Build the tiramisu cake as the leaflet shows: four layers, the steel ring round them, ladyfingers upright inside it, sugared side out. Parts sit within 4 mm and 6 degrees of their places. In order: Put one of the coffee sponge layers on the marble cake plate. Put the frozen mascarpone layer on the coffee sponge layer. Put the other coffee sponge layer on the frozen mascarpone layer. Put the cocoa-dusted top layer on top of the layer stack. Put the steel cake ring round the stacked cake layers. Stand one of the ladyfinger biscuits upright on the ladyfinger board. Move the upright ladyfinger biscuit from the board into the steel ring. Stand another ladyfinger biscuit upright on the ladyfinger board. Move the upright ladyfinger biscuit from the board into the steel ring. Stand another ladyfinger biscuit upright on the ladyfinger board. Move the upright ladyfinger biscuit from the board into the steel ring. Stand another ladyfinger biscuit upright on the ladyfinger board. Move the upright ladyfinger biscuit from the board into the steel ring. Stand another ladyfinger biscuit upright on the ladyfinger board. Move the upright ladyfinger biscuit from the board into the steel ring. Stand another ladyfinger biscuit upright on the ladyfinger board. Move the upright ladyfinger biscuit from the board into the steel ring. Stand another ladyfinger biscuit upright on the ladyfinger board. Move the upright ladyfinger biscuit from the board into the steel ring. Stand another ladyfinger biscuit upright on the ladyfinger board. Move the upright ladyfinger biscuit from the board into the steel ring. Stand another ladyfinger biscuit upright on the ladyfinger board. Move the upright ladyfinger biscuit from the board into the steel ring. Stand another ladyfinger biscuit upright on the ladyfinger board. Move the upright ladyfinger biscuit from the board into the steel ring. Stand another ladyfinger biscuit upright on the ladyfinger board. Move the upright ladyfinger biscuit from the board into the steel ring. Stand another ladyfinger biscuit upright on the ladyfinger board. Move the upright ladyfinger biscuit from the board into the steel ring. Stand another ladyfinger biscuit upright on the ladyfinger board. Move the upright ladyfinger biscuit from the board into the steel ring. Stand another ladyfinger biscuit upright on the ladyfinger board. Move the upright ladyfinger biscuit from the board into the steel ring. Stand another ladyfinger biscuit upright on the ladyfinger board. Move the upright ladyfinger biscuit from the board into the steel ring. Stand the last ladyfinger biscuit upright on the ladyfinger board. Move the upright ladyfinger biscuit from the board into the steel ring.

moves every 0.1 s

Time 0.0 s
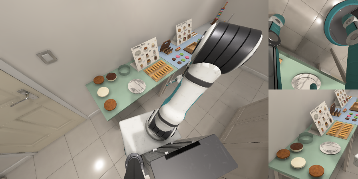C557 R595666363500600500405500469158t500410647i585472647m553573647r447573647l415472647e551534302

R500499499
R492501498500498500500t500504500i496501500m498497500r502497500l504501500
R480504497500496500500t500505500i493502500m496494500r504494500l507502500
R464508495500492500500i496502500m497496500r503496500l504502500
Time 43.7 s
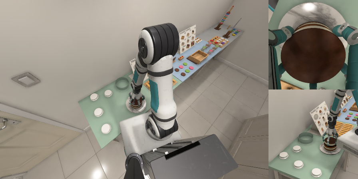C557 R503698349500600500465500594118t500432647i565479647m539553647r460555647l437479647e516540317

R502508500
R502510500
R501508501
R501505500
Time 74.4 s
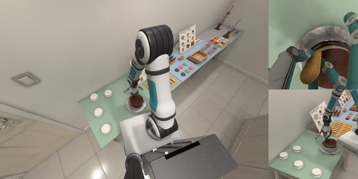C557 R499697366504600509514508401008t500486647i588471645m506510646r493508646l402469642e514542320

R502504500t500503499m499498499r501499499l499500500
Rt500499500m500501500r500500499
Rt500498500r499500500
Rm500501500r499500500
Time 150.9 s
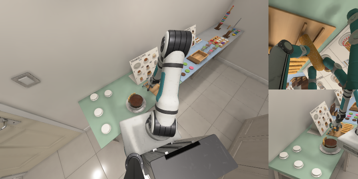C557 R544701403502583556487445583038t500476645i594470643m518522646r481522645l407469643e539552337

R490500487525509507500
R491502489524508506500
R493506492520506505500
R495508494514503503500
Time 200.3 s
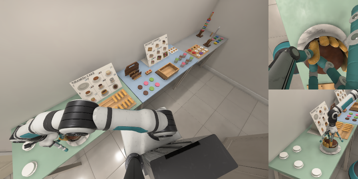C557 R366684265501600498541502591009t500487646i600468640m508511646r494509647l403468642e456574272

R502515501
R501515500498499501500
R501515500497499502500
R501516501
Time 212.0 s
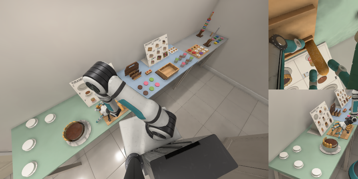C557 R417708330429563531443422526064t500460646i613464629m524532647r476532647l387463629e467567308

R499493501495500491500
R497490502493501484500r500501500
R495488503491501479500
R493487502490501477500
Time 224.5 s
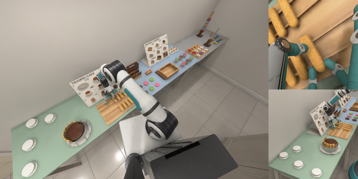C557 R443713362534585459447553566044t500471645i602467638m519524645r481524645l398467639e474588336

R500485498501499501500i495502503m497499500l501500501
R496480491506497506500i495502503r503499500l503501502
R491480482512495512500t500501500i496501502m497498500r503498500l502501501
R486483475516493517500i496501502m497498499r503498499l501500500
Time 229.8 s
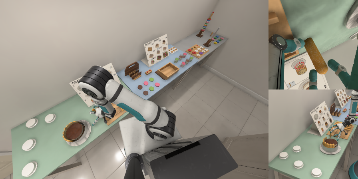C557 R407709324429566526438425523065t500459647i612463629m524532647r477532647l389464631e464568303

R496489501492500479500
R495488502491501477500
R494489502491501476500
R493489502491501475500t500501500m499499500r501499500l498499498
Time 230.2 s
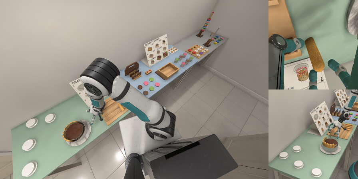C557 R405705324456588516417453532066t500459647i612463629m524533647r476533647l389464631e472557300

R492490503491501475500t500504500m497496500r503496500
R492492503490501475500t500508500m495493500r505494500
R492494503491501476500t500510500m494491500r506492500
R493495503492501480500t500505500m497495500r503496500
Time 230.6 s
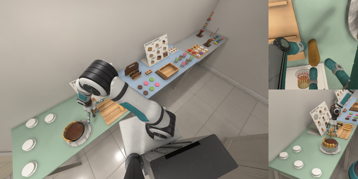C557 R402702325490599504408489537048t500468647i612463629m519525647r481526647l388463630e470560300

R496496502494501485500t500505500m496495500r503495500
Rt500505500m496495500r503495500
R501499499t500505500
R501499499t500505500m496495500r503495500
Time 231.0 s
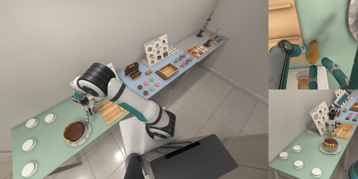C557 R402702326500600500407500538036t500473647i612463629m515520647r484521647l388463630e467564302

Rt500505500m496495500r503495500
Rt500505500m496495500r504495500
Rt500505500m496495499r504495499
Rt500505500m496494499r504495499
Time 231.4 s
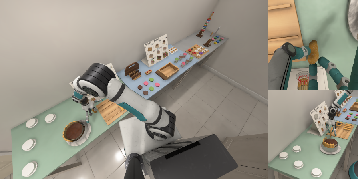C557 R402702326499600500407500538023t500480647i612463629m510515647r489516647l388463630e467564302

Rt500505500r503496500
Rt500505500m497496500r503496500
Rt500505500m497496500r503496500
Rt500505500m497496500r503496500
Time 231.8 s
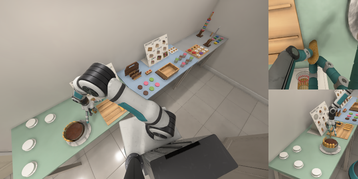C557 R402702326499600500407500538012t500485647i612463629m507510647r492511647l388463630e467564302

Rt500501500r503496500
Rt500504498i500501501m498497498r502498498
Rt500507496i496502504m497495496r503495496l502501502
Rt500510494i494502505m495493495r504494495l506502505
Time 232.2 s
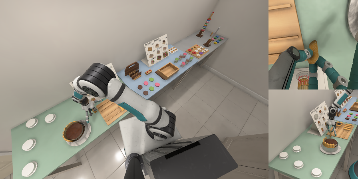C557 R402702326499600500407500538010t500486647i611464631m507509647r492510647l389464631e467564302

R501495499i494502505l508503507
R501485498t500510495i494502505r504494496l508502506
R499473493500502500500i494502505l504501503
R494462479500509499500i494502504l502501501
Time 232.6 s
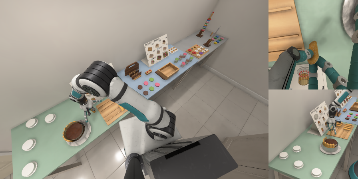C557 R401694323499600500409500540009t500487647i603467637m506509647r493510646l401468640e469560300

R489459464500515499500i494502504
R485466452500519500500i494502504l499500499
R483476446499522500500i493502504
R482484444499524500500i493502504m496492495
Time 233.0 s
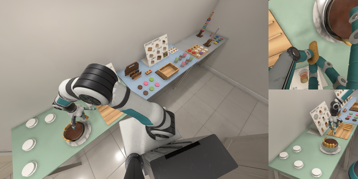C557 R394681303500600500425500566009t500487647i595469642m506509647r493510646l404469643e472554290

R481489443499525500500
R482492442499525500500i495502502
R482493442499525499500
R481496443499525500500
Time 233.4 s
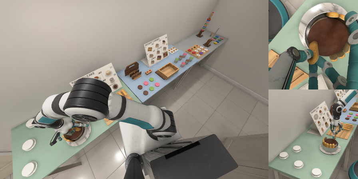C557 R385678278501600499455501589009t500487647i590471645m506509647r493510646l405469643e469556279

R483500448499524500500
R488505461499518500500
R493507475499512500500
R497504489
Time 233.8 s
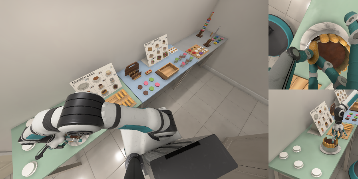C557 R380680263501600498477502597009t500487647i589471645m506509647r493510646l405469643e465561272

hold
hold
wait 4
R501499501
hold
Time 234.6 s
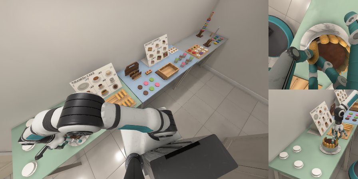C557 R380680263501600498477502597009t500487647i589471645m506509647r493510646l405469643e465561271

hold
R499501501499503501500
R498504502498506501500
R498508503
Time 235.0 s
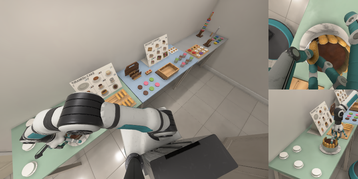C557 R379682263500600496482504598009t500487647i589471645m506509647r493510646l405469643e464562272

R500510503
R501513502
R501514501
R500515501499500500500
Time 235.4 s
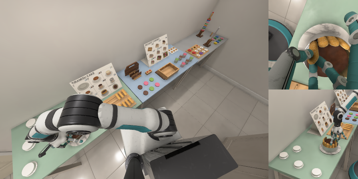C557 R378688264500600496482504598009t500487647i589471645m506509647r493510646l405469643e462565272

R501516500497500500500
R501516500
R500515500
R500512499501500501500
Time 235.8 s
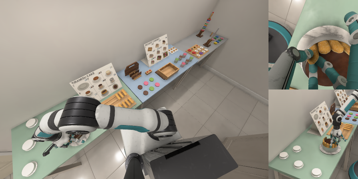C557 R378695264500600494482506598009t500487647i589471645m506509647r493510646l405469643e459569273

R501509499
R501506499501500500500
R501504500501500500500t500508496m497495497r502495498l496499498
Rt500503499m499498499r501498499l499500499
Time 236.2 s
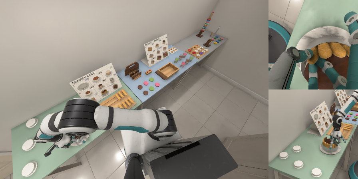C557 R378698264499600495482505598009t500486647i589471645m506509647r492510647l403469642e458571272

Rt500499500m501500500r500501500l501500500
R501500500m501500500
Rm501501500r499501500l503501502
Rt500499500l501500501
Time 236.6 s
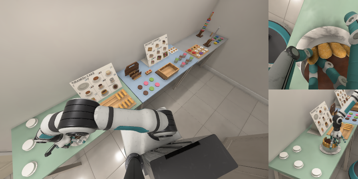C557 R378698264499600495482505598013t500485647i589471645m507510647r492512647l406470643e458571272

Rt500497500i504499498m503503500r498503500l499500500
Rt500493499i510497495m505507499r496505499l491497494
Rt500495499i513496493m504506500r496505500l487496491
Ri513496492r498503500l491497493
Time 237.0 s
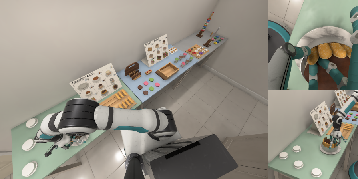C557 R378698264499600495482505598025t500479646i600468639m511516646r488516646l398467638e458571272

Rt500501500i512496491l489496491
Rt500501500i510496492
Ri507497494
hold
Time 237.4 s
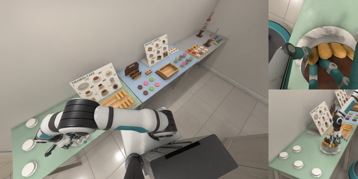C557 R378698264499600495482505598025t500480646i612464630m512517647r488517646l389464631e458571272

Rl497499497
R501497500t500498500i501500499m501501500r499501500
R501487500t500495500m503504500r497504500
R502476501t500491500m505507500r495507500
R507474506500498499500t500490500m507509500r493509500l497499497
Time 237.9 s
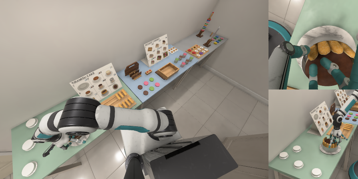C557 R378693264499600495482504598034t500475646i612464629m514520647r486520646l389464631e460568272

R515479512500496497500t500489500m507509500r493509500
R527488524500492494500
R538497534499489492500
R543503540498488490500
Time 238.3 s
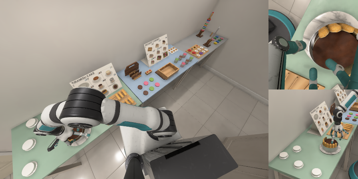C557 R389688273507600495472507596055t500464646i612464629m521528647r480528646l388464630e465561277

R545506542497489490500
R545508542496489490500
R545509542495490490500
R544509542494491491500
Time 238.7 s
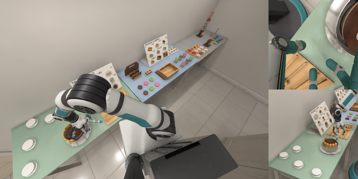C557 R409691291523597491458518589056t500464646i612464629m521529647r479529646l388463630e467559286

R544510542492491491500
R543510543491492492500
R543511543490494493500
R544511543489495493500
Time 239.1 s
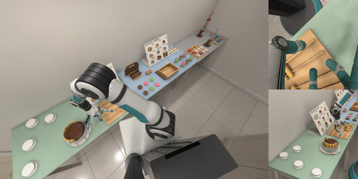C557 R428696309535592481451535580056t500464646i612464629m521529647r479529646l388463630e469560299

R544512542489496494500
R543511542488497496500
R543512542487498497500
R541512542486500498500
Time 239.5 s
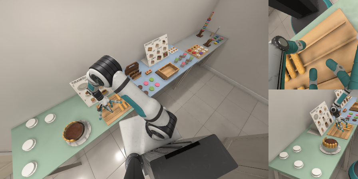C557 R446701327542584466450553569056t500464646i612464629m521529647r479529646l388463630e472566316

R539511540486500499500
R532509531489500500500
R524507521493501501500
R513503510
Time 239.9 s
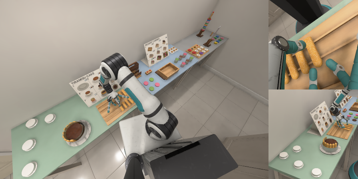C557 R460705341541577451451564559056t500464646i612464629m521529647r479529646l388463630e478574330

R504500503499500500500
hold
hold
R505505496501503500500
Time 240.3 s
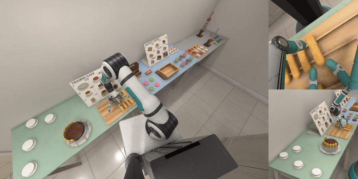C557 R461705342541576450451565559056t500464646i612464629m521529647r479529646l388463630e478575331

R508510493501505500500
R507511494501504500500
R505510496
R503507497
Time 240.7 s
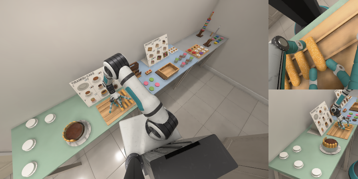C557 R463710340538577449454564562056t500464646i612464629m521529647r479529646l388463630e478576332

R502504498500500500500t500501500m499498500r501499500l499500499
R501502499m499499500
R500501500t500505499i497501503m497497499r502498500l501500501
R500501500t500505498i494502505m497496498r503497499l504501503
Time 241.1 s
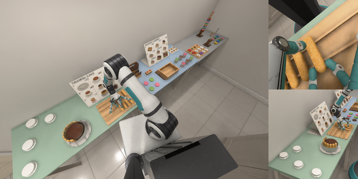C557 R463712340539577449454564562052t500466646i612464630m520527646r480527646l389464631e478577333

R500501500t500504499i494502505m498497499r502498500l505502504
Rt500503499i494502505m498497499r502498499l505502504
R501500500i494502505r502499500l506502505
Rt500502500i494502504m497498500r503499500l506502505
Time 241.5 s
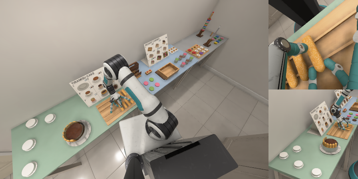C557 R463712340539577449454564562045t500470645i605466636m519524645r481524645l395466636e477578333

R501498500i494502504l506502504
R500492499t500501500i494502504r503499500l503501502
R499486498502499502500t500502500i493502504m497498499r503498499l502501501
R492484495507496507500m497497499l503501502
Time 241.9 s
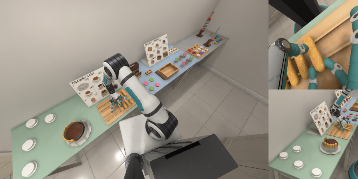C557 R462709340538578450453563562043t500472645i597469641m519523646r481524646l400468640e478575331

R485485492513493512500t500502500r503498499
R479486490517492517500m496498499r504498499l503501502
R476488490519491520500t500501500m496498499
R476490490520490521500t500501500r504498499
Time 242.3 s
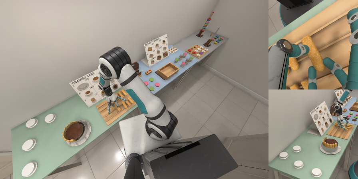C557 R453704337522594474434534567040t500474645i594469643m518522646r481522646l403469642e481559319

R475491490520490522500
R475492491519490523500t500501500
R474493492518491523500m496498499r504498499
R473494492517491524500t500501500
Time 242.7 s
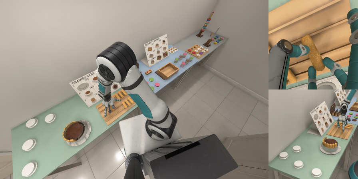C557 R440702334492600504421491560038t500475645i594469643m518521646r481521645l404469642e485549307

R473495493517491524500
R473497494516492524500t500501500m495498499
R472498493515493525500t500496502i514496491m498503501r502502501l488496491
R472500493514493526500t500496502r503503502
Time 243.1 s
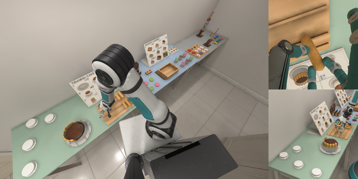C557 R427700332456587524425450543038t500475645i597469641m518520646r481521646l402468641e483549303

R474503495513494524500i513496491m497504500l488496491
R480506496510495519500i509497492m497502500r504501500l491497493
R487508497507497513500r504500499
R494506499m496500500r505499499
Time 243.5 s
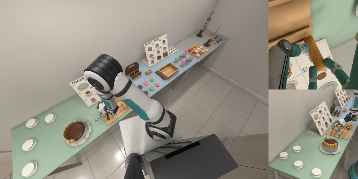C557 R417701330433567531439426528043t500472647i611464631m519524647r482524648l388464630e473559305

Rm495500499r505499499
R501500500500500501500m495499499
Rm494498498r505499498l498499498
hold
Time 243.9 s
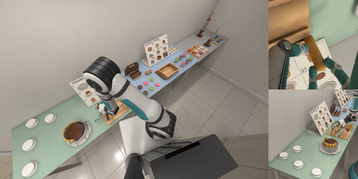C557 R416702330431565532441424528043t500472647i613464629m518524648r482524648l388464630e471560305

R501499500r506498498
Rm494498498
Rm493498498
R501500500500500497500m493497498r506498498
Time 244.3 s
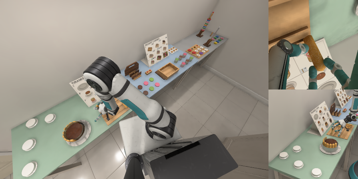C557 R416702330431565532441424528042t500472647i613464629m518524647r482523647l387463629e471560305

R502502499500499494500m493497497r507498498
R501503499500499495500
R501504499m492498497l501500500
R501504499r508499498
